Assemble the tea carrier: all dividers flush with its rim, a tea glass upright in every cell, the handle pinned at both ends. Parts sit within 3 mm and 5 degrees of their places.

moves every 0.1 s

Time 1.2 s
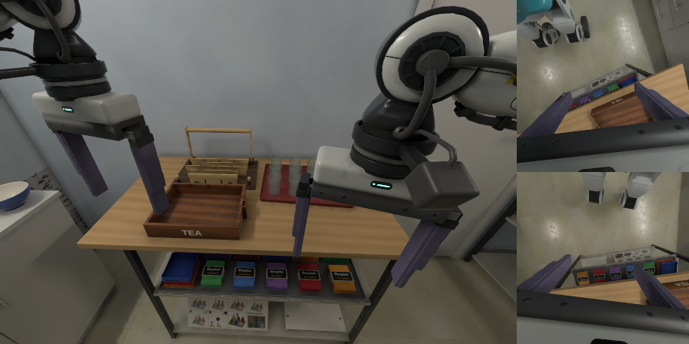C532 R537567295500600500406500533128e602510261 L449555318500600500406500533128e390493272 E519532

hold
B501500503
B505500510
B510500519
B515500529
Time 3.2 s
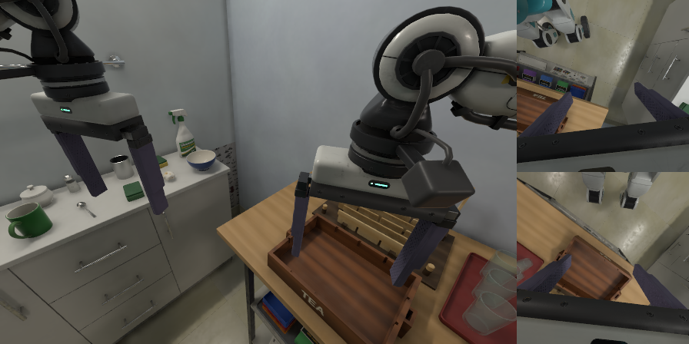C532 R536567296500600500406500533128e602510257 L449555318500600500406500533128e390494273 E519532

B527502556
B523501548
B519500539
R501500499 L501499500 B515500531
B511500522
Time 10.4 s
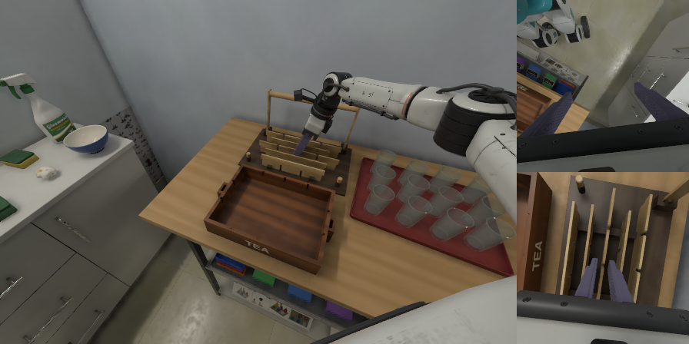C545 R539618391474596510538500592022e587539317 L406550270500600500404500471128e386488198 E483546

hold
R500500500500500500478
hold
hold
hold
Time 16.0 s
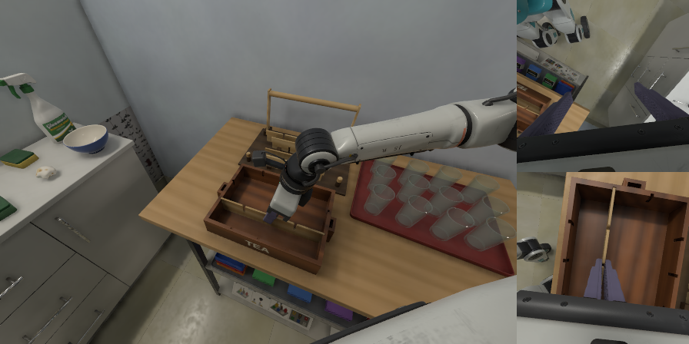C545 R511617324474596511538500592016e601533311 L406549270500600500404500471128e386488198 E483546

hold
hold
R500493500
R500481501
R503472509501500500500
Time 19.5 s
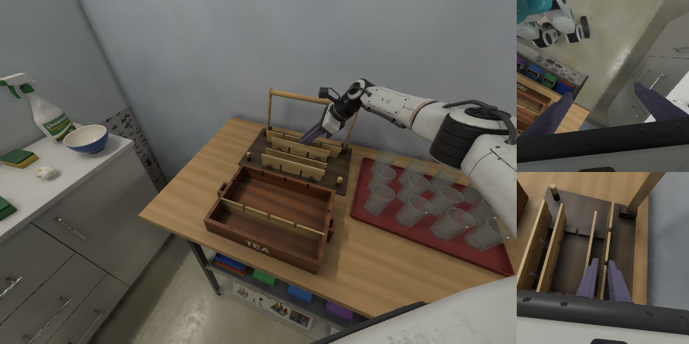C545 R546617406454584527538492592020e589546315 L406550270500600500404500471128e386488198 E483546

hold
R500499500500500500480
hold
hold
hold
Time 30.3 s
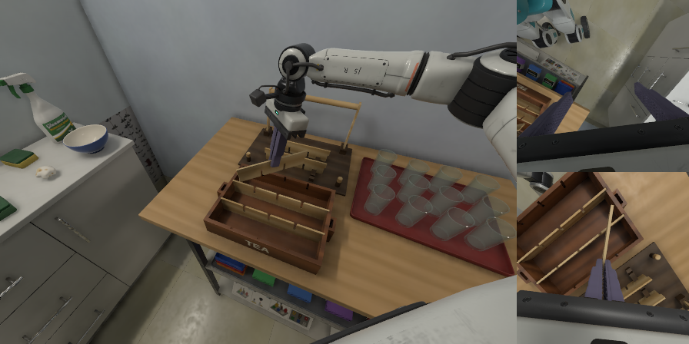C545 R516598357487599495463500593004e585526317 L406549270500600500404500471128e386488198 E483546

R486501485500482500500
R486501486500482500500
R486501486500482500500
R487501486500482500500
R486502485500481500500
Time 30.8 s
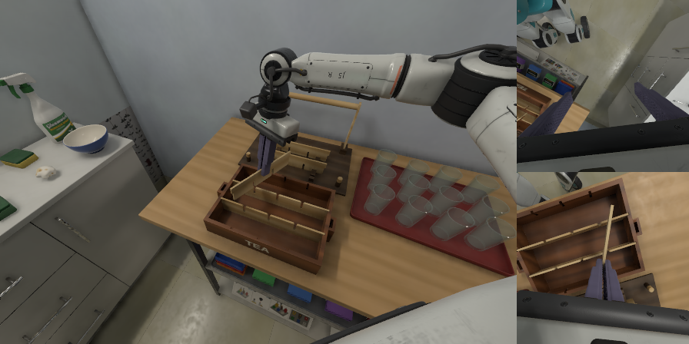C545 R507599348490599491431500572004e580527319 L406549270500600500404500471128e386488198 E483546

R486502485500482500500
R486502486500482500500
R487502486499482500500e487498502
R487502486499482500500
R489504489500485500500
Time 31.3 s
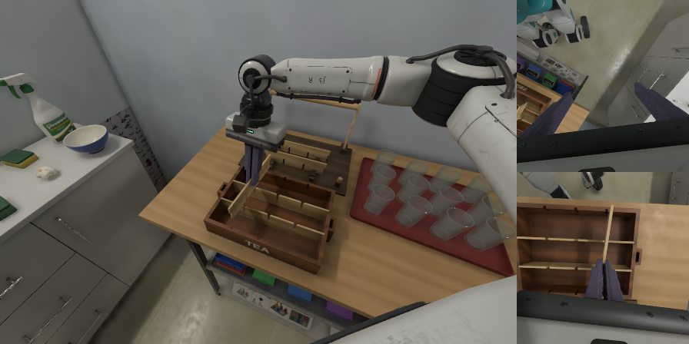C545 R500600340494599487411500545004e573527320 L406549270500600500404500471128e386488198 E483546

R492508492500490500500
R496508496500495501500
R499504499
R500501500
R500500500500500500500
hold
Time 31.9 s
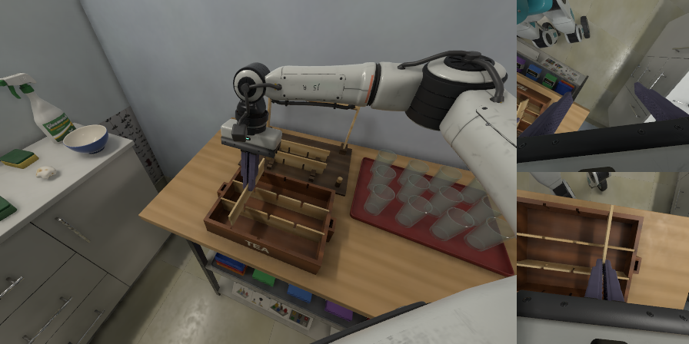C545 R498603339494599487408500538004e572529320 L406549270500600500404500471128e386488198 E483546

R500505500
R500514500
R500519500
R501519500
R501515500
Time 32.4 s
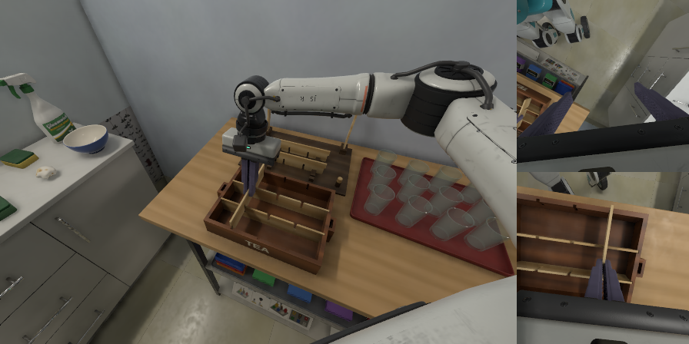C545 R498610339494599487408500538004e571532320 L406549270500600500404500471128e386488198 E483546

R501509500
R499505500
R497504501501500499500
R497504500
R499505499
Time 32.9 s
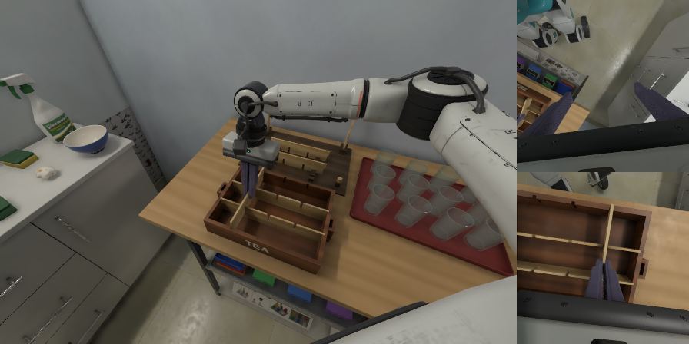C545 R498612339495599486408501538004e570534320 L406549270500600500404500471128e386488198 E483546

R500505499
hold
hold
R500499499504500499500
R500496499507500498500
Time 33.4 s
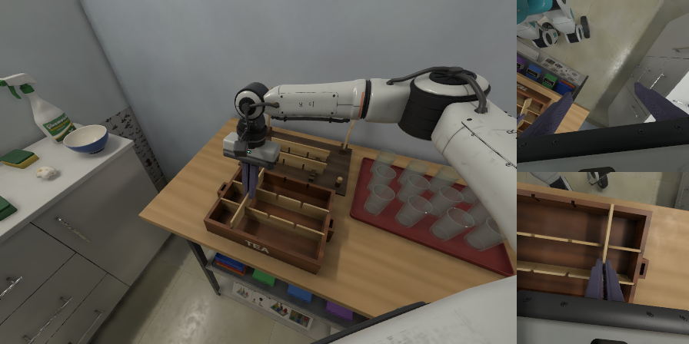C545 R498612339495599488408500538004e571533320 L406549270500600500404500471128e386488198 E483546

hold
R499499500502500499500
R500503500
R500504500
R499503500
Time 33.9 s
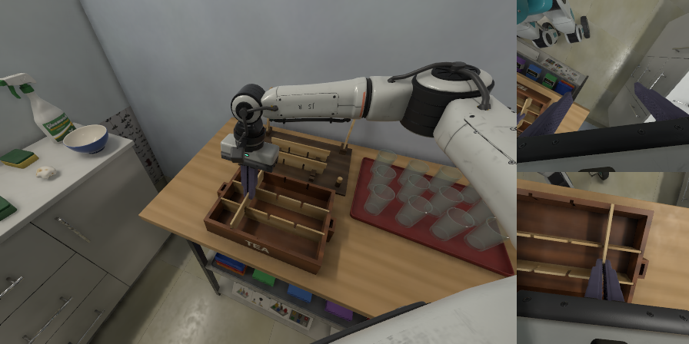C545 R498612339497600493408499538004e571532320 L406549270500600500404500471128e386488198 E483546

R498501501
hold
hold
R501501500
R503501499
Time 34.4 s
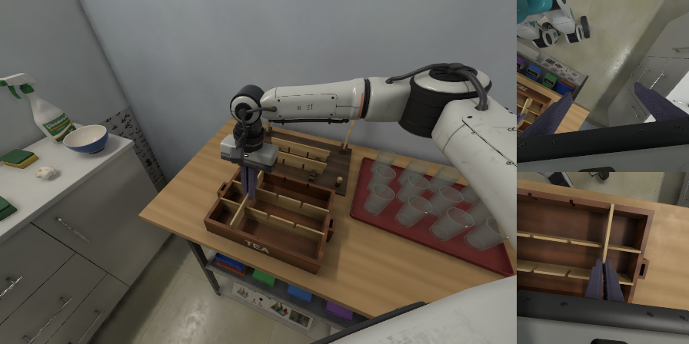C545 R498613339497600493408500538004e571532320 L406549270500600500404500471128e386488198 E483546

R503501499
hold
R500501500
R499502500
hold
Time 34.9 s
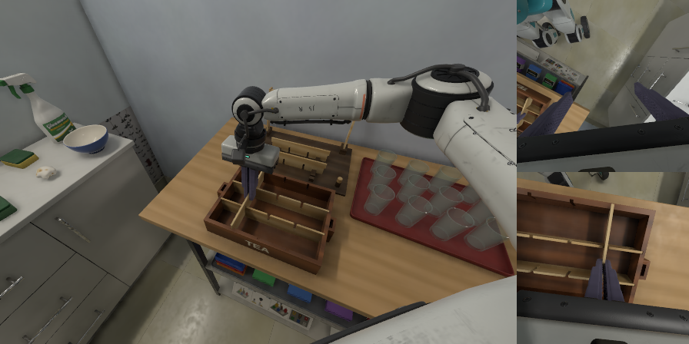C545 R499613339497600493408499538004e571533320 L406549270500600500404500471128e386488198 E483546

hold
hold
R500504500
R500507500
R500509500
R500508500
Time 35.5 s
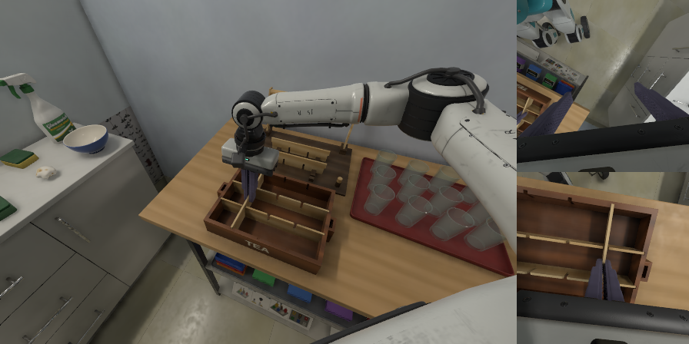C545 R498616339497600493408500538004e571534320 L406549270500600500404500471128e386488198 E483546

R500505500
hold
hold
R500501500499500500516
hold
hold
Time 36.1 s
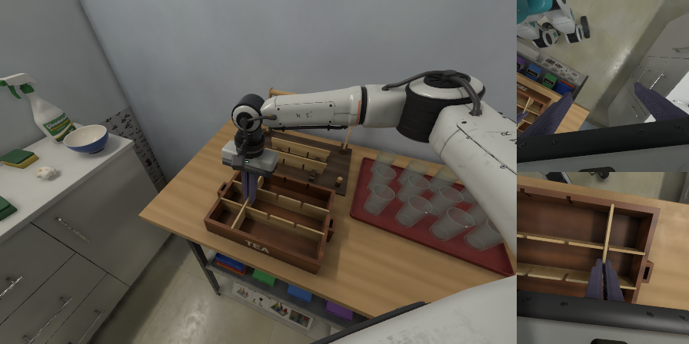C545 R498617339497600493408500538004e570535320 L406549270500600500404500471128e386488198 E483546

R500501500
hold
hold
R500492500
R500479501500501500500
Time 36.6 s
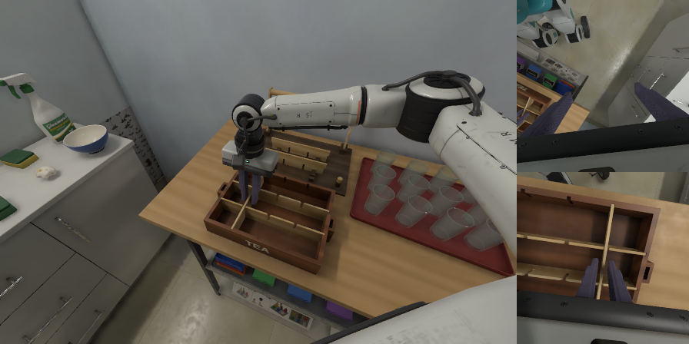C545 R499616339497600493408500538020e570534320 L406549270500600500404500471128e386488198 E483546

R503471504501505500500
R509471510501511499503
R513476515500515499500
R515483518500517499500
R516488518500518499500e509491498
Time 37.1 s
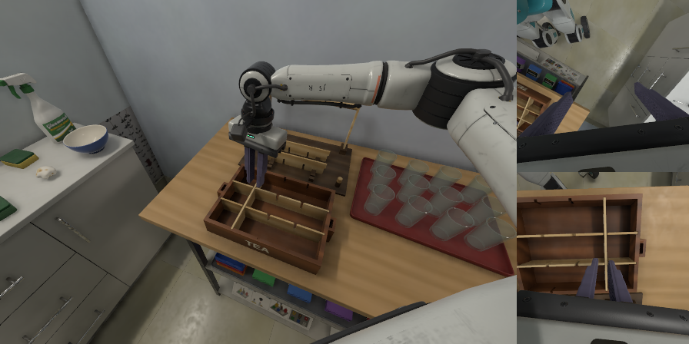C545 R503603344497600494416500554020e575528320 L406549270500600500404500471128e386488198 E483546

R515489518500519499500
R515491518500519499500
R515493518501518499500
R515495518501518499500
R516497518500518499500
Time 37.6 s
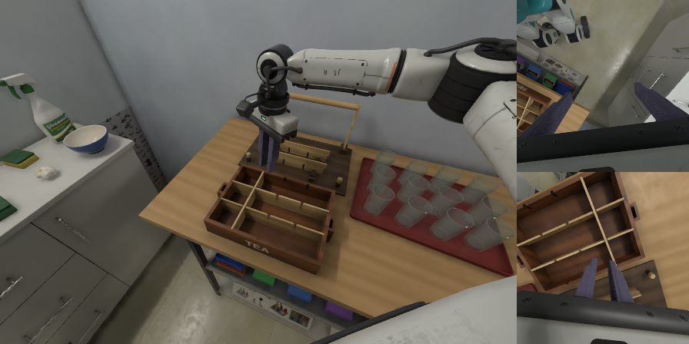C545 R511599354497600496440501580023e578525319 L406550270500600500404500471128e386488198 E483546

R516499518500518499500
R515500518501518499500
R515500518501519499500
R515500518501519499500
R515502518500518499500
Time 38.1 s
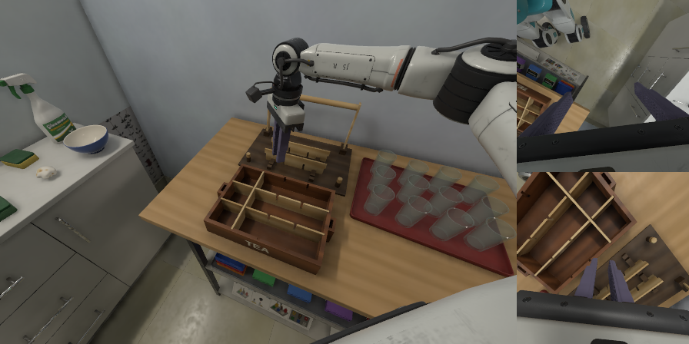C545 R520598365497600498475501597023e580525318 L406550270500600500404500471128e386488198 E483546

R516503518500518499500
R516504517501518499500
R515505517501518499500
R515507518501518499500
R515508518501518499500
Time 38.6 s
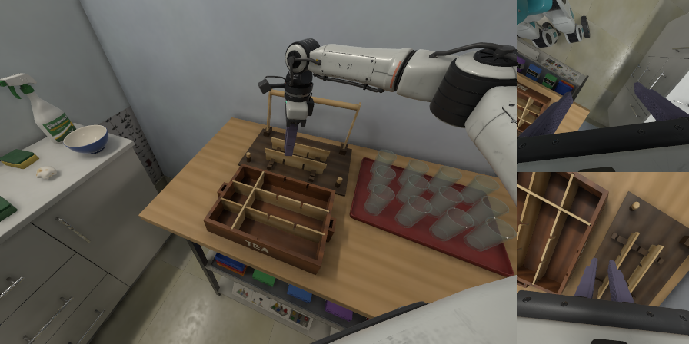C545 R529601374498600499509501600023e579527319 L406550270500600500404500471128e386488198 E483546

R515508518501518499500
R515508517501518499500
R512511514500515499500
R508514509500509499500
R503513505501504499500
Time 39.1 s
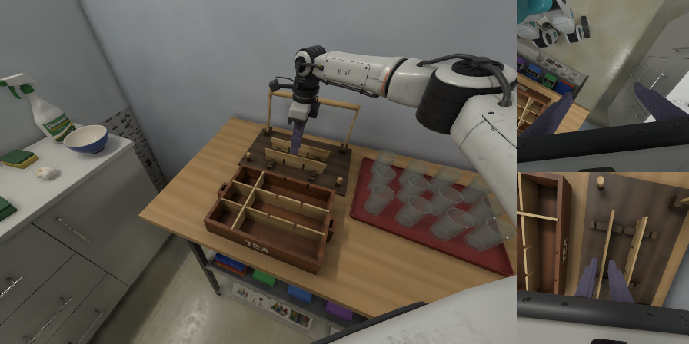C545 R535605382500600499536501593023e576531320 L406550270500600500404500471128e386488198 E483546

R501506502
hold
R501500500500500500500
hold
hold
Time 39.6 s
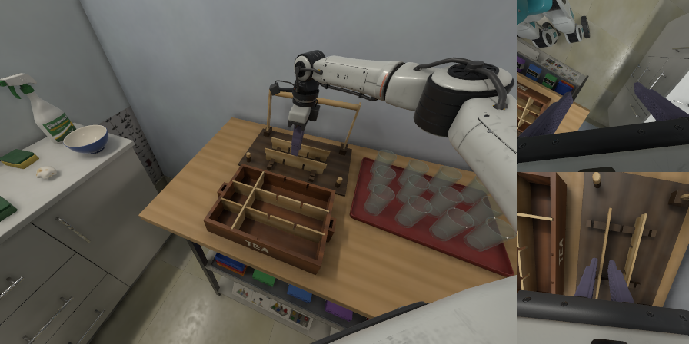C545 R536608383500600500538500592023e576531320 L406550270500600500404500471128e386488198 E483546

R499507499
R499514499
R500516500
R501515501
R500514500
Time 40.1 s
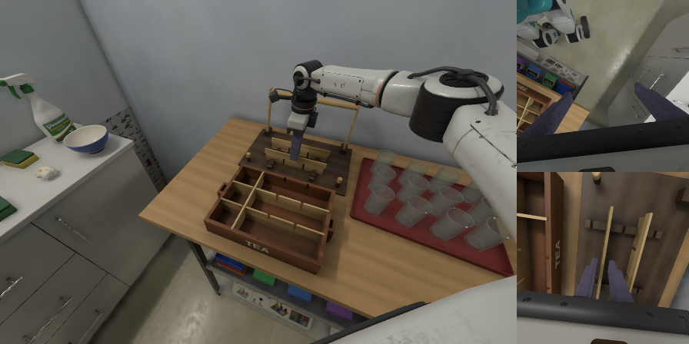C545 R536614383500600500538500592023e575534320 L406550270500600500404500471128e386488198 E483546

R500512500
R500507500
hold
R500500500
R500500500500500500477
hold
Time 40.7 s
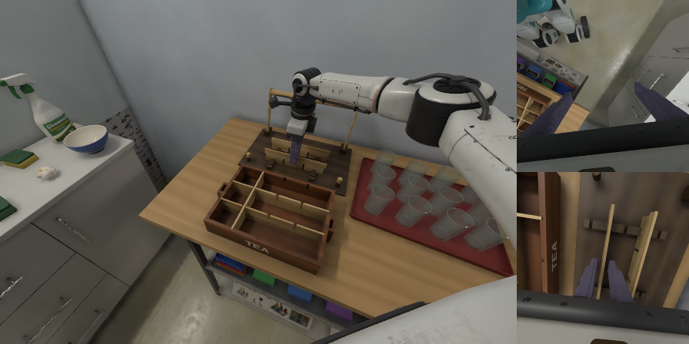C545 R536618383500600500538500592023e575536320 L406550270500600500404500471128e386488198 E483546

R500500500
hold
hold
hold
R500498500
R500490500
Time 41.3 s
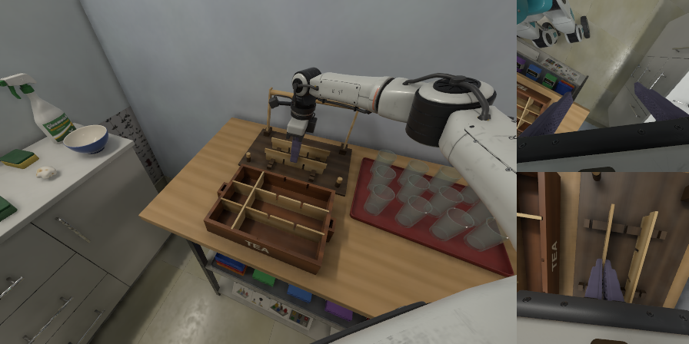C545 R536617383500600500538500592004e575536320 L406550270500600500404500471128e386488198 E483546

R500479500
R500467500
R499461498499499500500e502478498
R496469492499493500500
R493483484500486500500
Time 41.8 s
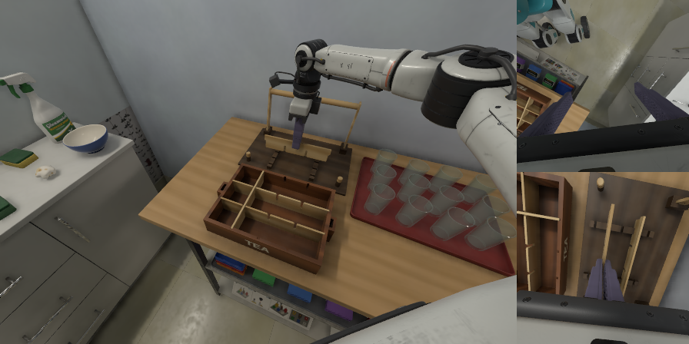C545 R535601381500600500534500594004e577527319 L406549270500600500404500471128e386488198 E483546

R493493481500483500500
R492497480499482500500
R491498479499481500500
R491498479500482500500
R492498480500482500500
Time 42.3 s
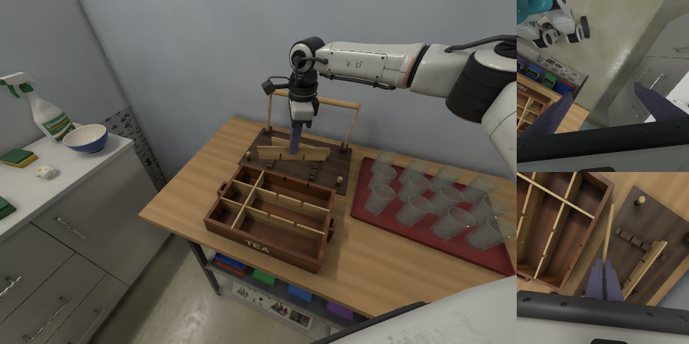C545 R531599370500600501500499600004e584524317 L406549270500600500404500471128e386488198 E483546

R492498480499482500500
R491499479499482500500
R491499479499482500500
R492499479500482501500
R492499480500482501500
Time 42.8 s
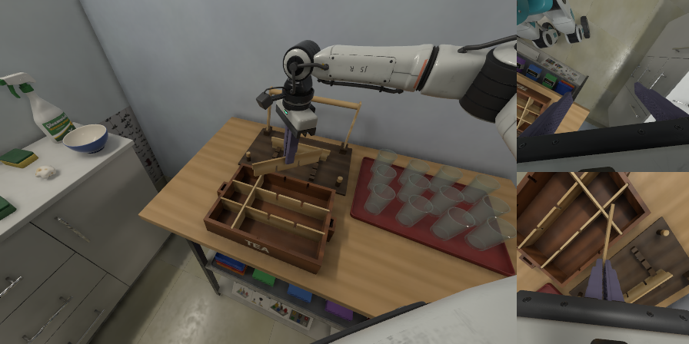C545 R526598359500600500466500594004e588524316 L406549270500600500404500471128e386488198 E483546

R492500480499482500500
R491501480499482499500
R491502479500481500500
R491502479500481500500
R492501479499482500500
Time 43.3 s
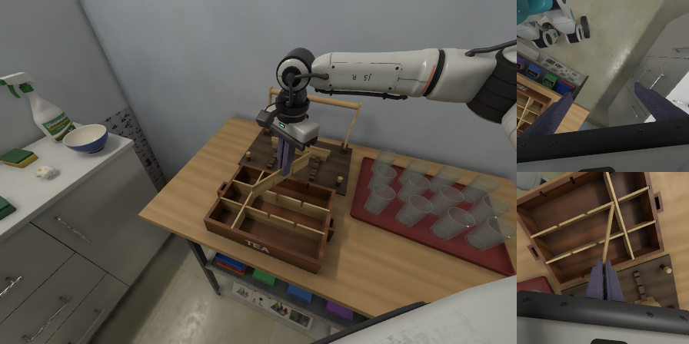C545 R522598349500600501438500579004e589524316 L406549270500600500404500471128e386488198 E483546

R491501480499482500500e500498500
R491502480500482500500e500497500
R491502479500482500500e500498500
R492502480499482500500e497500501
R492502481499484500500
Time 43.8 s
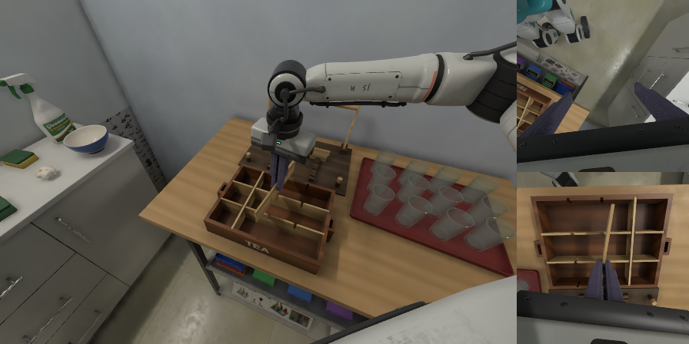C545 R517600336500600500413500550004e588524316 L406550270500600500404500471128e386488198 E483546

R494506486500488500500
R497509491500492500500
R499507496
hold
R500500500
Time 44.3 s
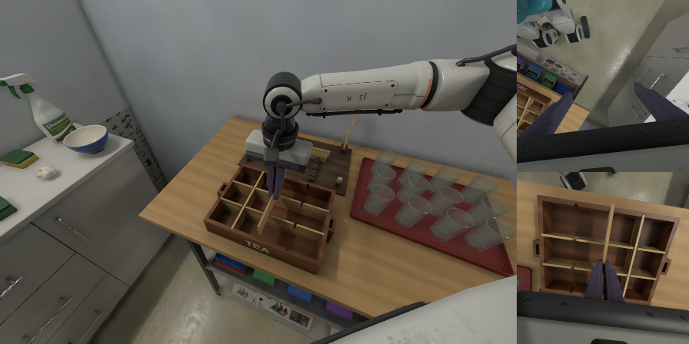C545 R515603332500600500408500538004e588525316 L406550270500600500404500471128e386488198 E483546

hold
R500501500
R500509500
R500518500
R500520500
R501518500
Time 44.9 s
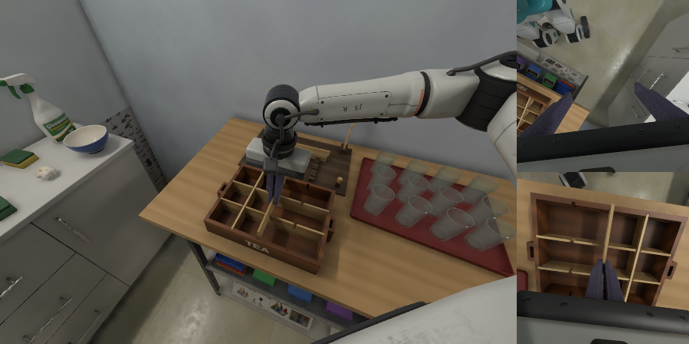C545 R515609332500600499408500539004e587528317 L406550270500600500404500471128e386488198 E483546

R501512500
R500506500
R498503501
R496502502
R498502500
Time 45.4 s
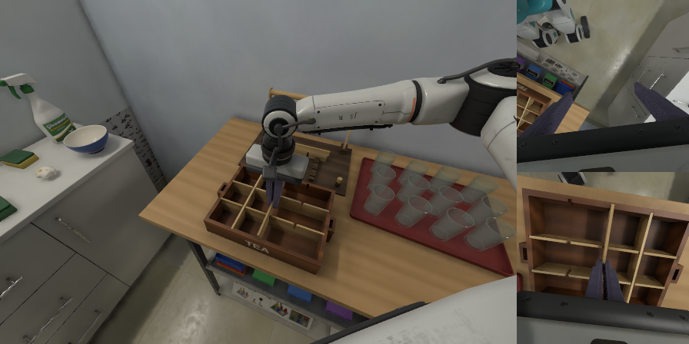C545 R515613332501600499408501538004e586530317 L406550270500600500404500471128e386488198 E483546

R500502500501500501500
hold
hold
R500500499
hold
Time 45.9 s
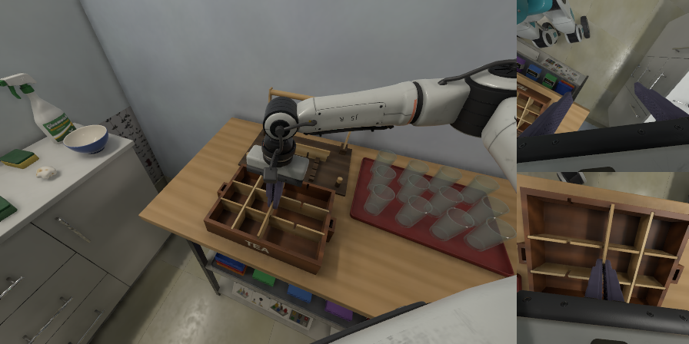C545 R515614332500600500408500538004e587530317 L406550270500600500404500471128e386488198 E483546

R501501500
R501504500
R500507500
R500509500
R500509500
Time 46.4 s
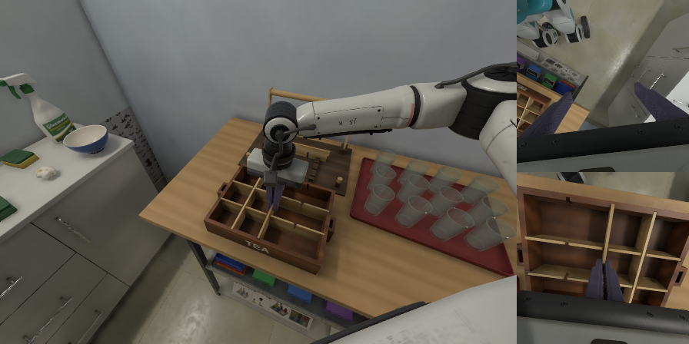C545 R515616332500600500408500538004e587531317 L406550270500600500404500471128e386488198 E483546

hold
hold
hold
R500500500500500500516
hold
hold
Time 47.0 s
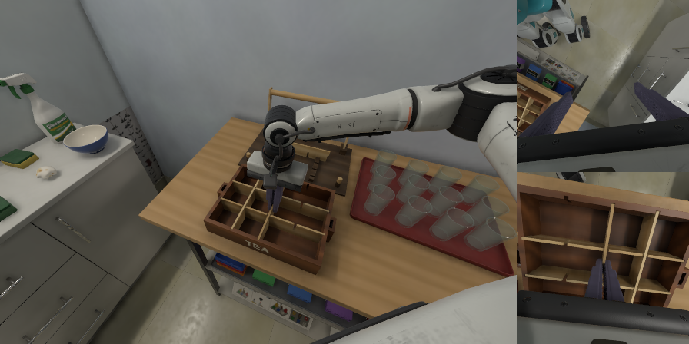C545 R515618332500600500408500538011e587532317 L406550270500600500404500471128e386488198 E483546

hold
hold
hold
R500493500
R500480501
R502472505500503501503
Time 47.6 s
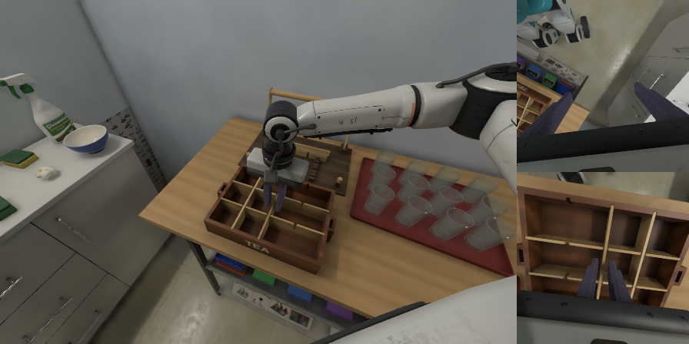C545 R515614332500600500408500538020e587530317 L406550270500600500404500471128e386488198 E483546

R506472513499509502500e509486496
R509476520498514504500
R510483522498516505500
R510488523498517505500
R509489524499517505500
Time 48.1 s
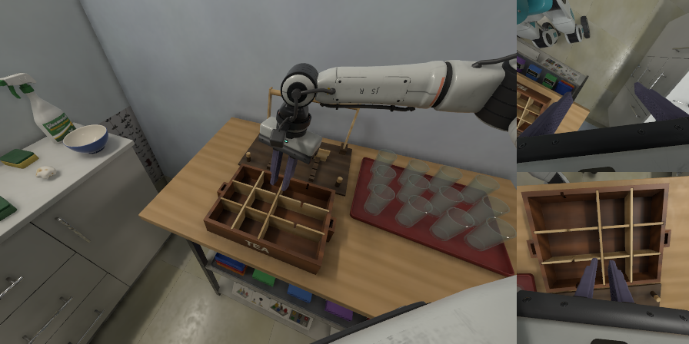C545 R519602342492600498420495560023e593526314 L406549270500600500404500471128e386488198 E483546

R509491524499517505500
R510492524499517504500
R510494524498517504500
R510496524498517505500
R510499525499517505500
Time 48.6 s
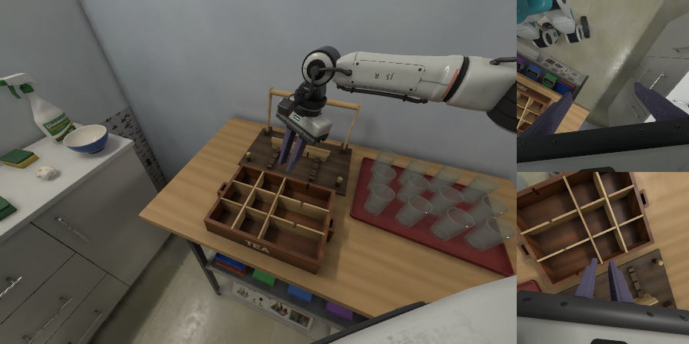C545 R525598355483599499444491583023e598527312 L406549270500600500404500471128e386488198 E483546

R510500525499517505500
R510499524499517505500
R510499524499517505500
R510500525499517505500
R510501525498517505500
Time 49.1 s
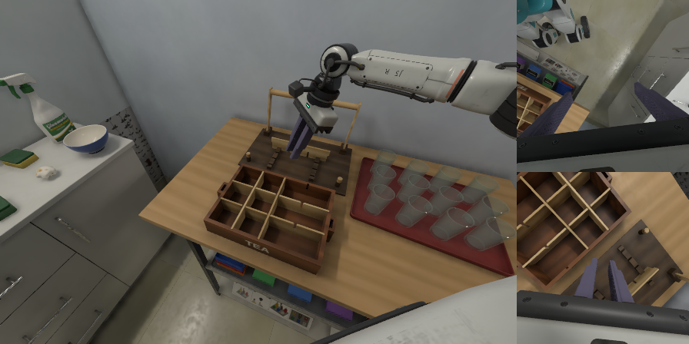C545 R530598369474596504475490596023e599529312 L406549270500600500404500471128e386488198 E483546

R510502525498517505500
R510503525499517505500
R510505524499516504500
R510507525499517504500e496502502
R510508525499517505500
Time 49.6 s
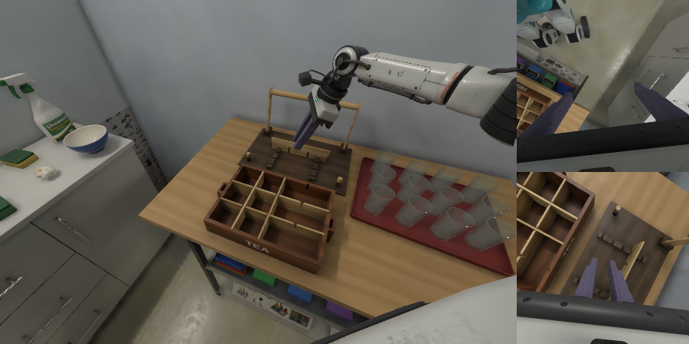C545 R536600382468594509508493599023e598531313 L406549270500600500404500471128e386488198 E483546

R510508525499517505500
R511509525499516505500
R510510525499515504500
R509511522499512503500
R507512517500507502500
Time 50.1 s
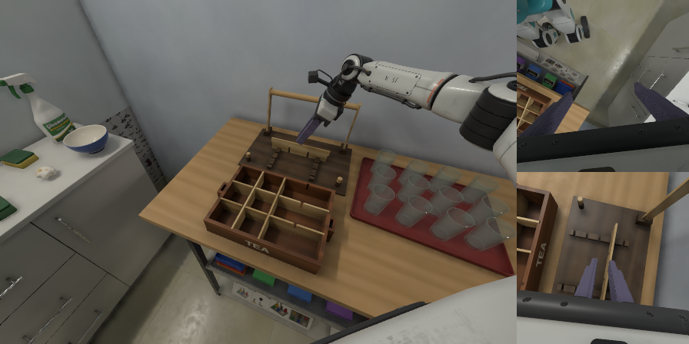C545 R541605395463592517536497593023e593535315 L406549270500600500404500471128e386488198 E483546

R505511511
R502506505
hold
hold
hold
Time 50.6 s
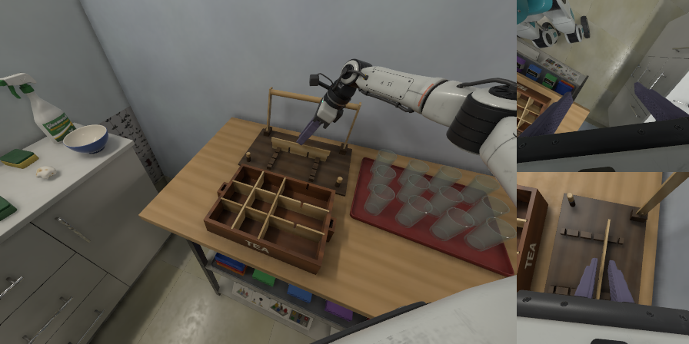C545 R543608398463591518538497593023e591537315 L406549270500600500404500471128e386488198 E483546

R500506501500501500500
R500513501
R500516500499500500500
R500514501
R500514500
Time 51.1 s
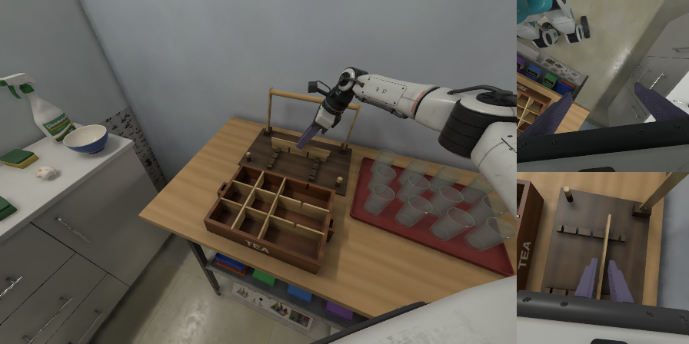C545 R543613399463591517538498592023e589540316 L406549270500600500404500471128e386488198 E483546

R500512500
R500507500
hold
hold
R500499500500500500477
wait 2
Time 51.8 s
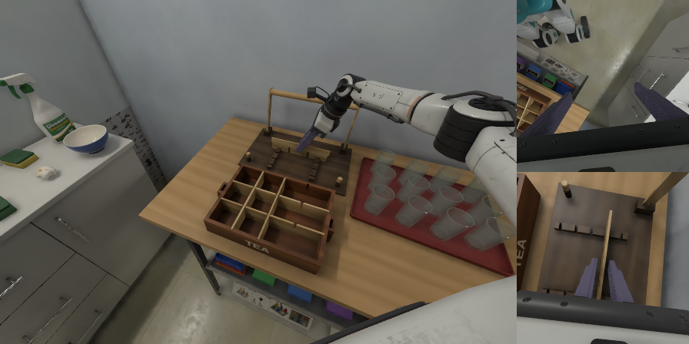C545 R543617399463591517538498592023e588542316 L406549270500600500404500471128e386488198 E483546

hold
hold
hold
hold
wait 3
R500499500
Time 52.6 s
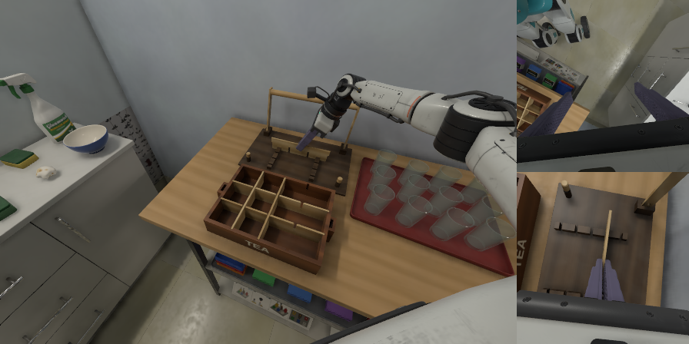C545 R543617399463591517538498592004e588542316 L406549270500600500404500471128e386488198 E483546

R500491500
R500479500
R500467500
R500461498500499500500
R498469488500493500500
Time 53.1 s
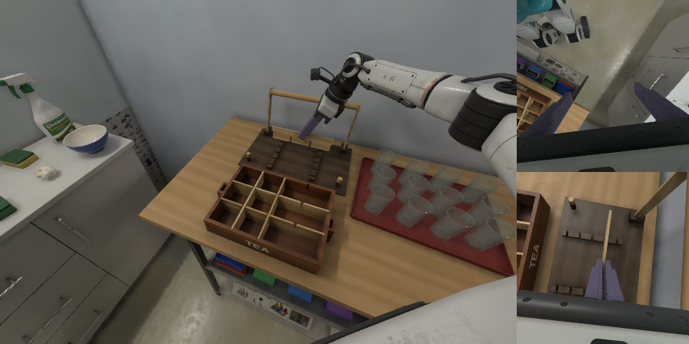C545 R543602398463591517537497593004e591536316 L406549270500600500404500471128e386488198 E483546

R495483477499486500500
R495493471499482500500
R494497469499481500500
R494498469499481500500
R495499470499482500500
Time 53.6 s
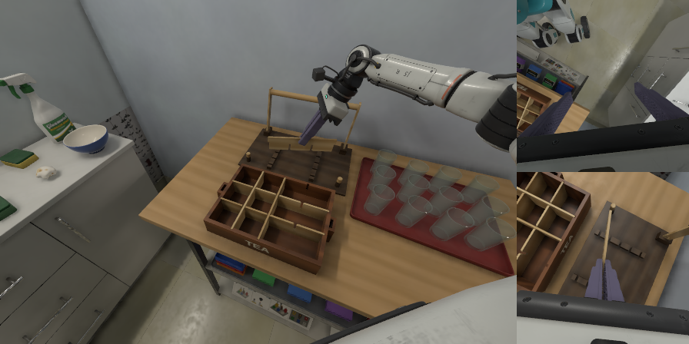C545 R539599382460592503504498600004e598534312 L406549270500600500404500471128e386488198 E483546

R495499470499482500500e510497495
R495498469499481501500e510497495
R495498469499481500500e507499496
R495499470499482500500e506500497
R495499470499482500500e505500497
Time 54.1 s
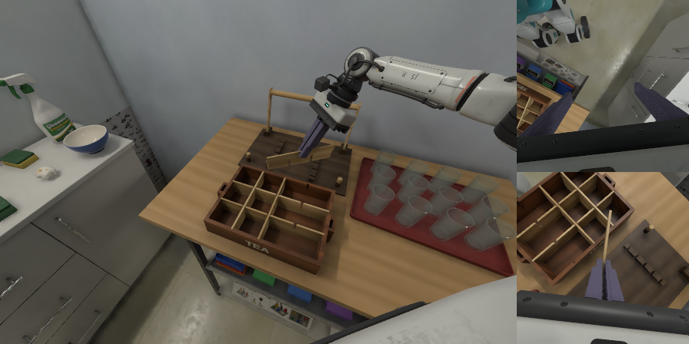C545 R537599365461591489470499595004e603533310 L406550270500600500404500471128e386488198 E483546

R496500470499482500500e505500497
R496501470500481500500e504501498
R496501470500481500500e503501499
R496501470499482500500e502500499
R496501470499482500500
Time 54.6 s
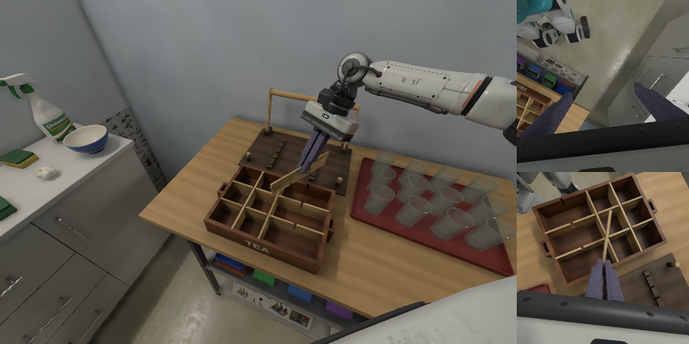C545 R534599349467591476438499579004e605533308 L406550270500600500404500471128e386488198 E483546

R496502470499482500500
R497502471499482499500
R497502471499481500500
R496502471500481500500
R496501471500482500500
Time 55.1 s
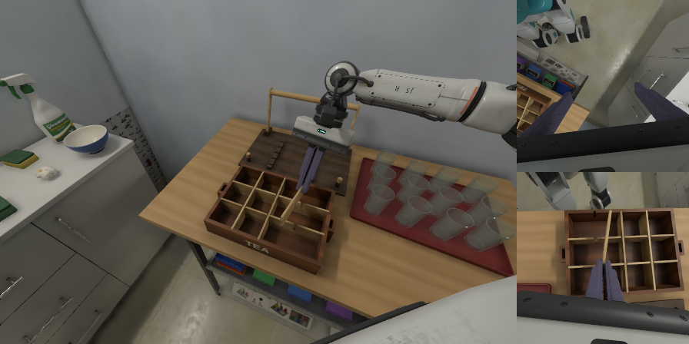C545 R532600333478592466415499553004e605534308 L406550270500600500404500471128e386488198 E483546

R497502473499484500500
R498506481499488500500
R499509489499493500500
R500507495500497500500
R500502499500499500500
